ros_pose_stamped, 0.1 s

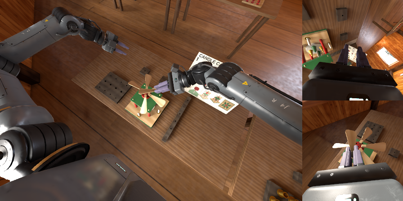R 416 139 326, -47 65 -59, 77 63 7, 11. L 539 461 302, 54 -46 -71, 79 -2 61, 27. Base. Head 35 69. Camera 206 32 772, 30 21 -93, 57 -82 0
right_pose: {position: {x: 0.4161, y: 0.1390, z: 0.3261}, orientation: {x: -0.369, y: -0.813, z: -0.221, w: 0.392}}
right_gripper: {position: 0.0113}
left_pose: {position: {x: 0.5388, y: 0.4610, z: 0.3018}, orientation: {x: 0.711, y: 0.590, z: 0.065, w: 0.376}}
left_gripper: {position: 0.0270}
base: {forward: 0.0000, left: 0.0000, turn_left: 0.000}
head: {pan: 0.610, tilt: 1.200}

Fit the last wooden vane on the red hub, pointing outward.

right_pose: {position: {x: 0.3917, y: 0.1623, z: 0.3175}, orientation: {x: -0.310, y: -0.835, z: -0.179, w: 0.419}}
right_gripper: {position: 0.0004}
left_pose: {position: {x: 0.5387, y: 0.4612, z: 0.3019}, orientation: {x: 0.711, y: 0.590, z: 0.065, w: 0.377}}
head: {pan: 0.609, tilt: 1.200}
